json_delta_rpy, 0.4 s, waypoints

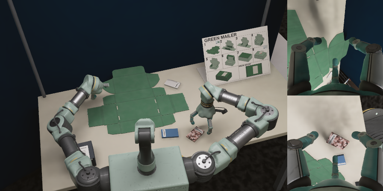R 425 -347 84, 0 0 -100, -63 78 0, 96, tips 0 -57 147, 48 28 147, -48 28 147. L 764 187 116, 65 -6 -76, 65 56 52, 80, tips 0 49 147, 42 -24 147, -41 -24 147. Base. Camera -640 55 1409, 71 -6 -70, -14 -99 -4

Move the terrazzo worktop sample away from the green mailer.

{"right": {"position": {"x": 11.3, "y": 34.4, "z": -63.2}, "rotation": {"roll": -0.1, "pitch": 0.2, "yaw": 0.1}, "thumb": {"thumb_x": 0.0, "thumb_y": -0.3, "thumb_z": 0.2}, "index": {"index_x": 0.3, "index_y": 0.3, "index_z": 0.0}, "middle": {"middle_x": -0.3, "middle_y": 0.3, "middle_z": 0.0}}, "left": {"position": {"x": -0.7, "y": -0.2, "z": -0.9}, "grip": 0.57, "thumb": {"thumb_x": 0.0, "thumb_y": 0.4, "thumb_z": 0.0}, "index": {"index_x": 0.3, "index_y": -0.2, "index_z": 0.0}, "middle": {"middle_x": -0.3, "middle_y": -0.2, "middle_z": 0.0}}}
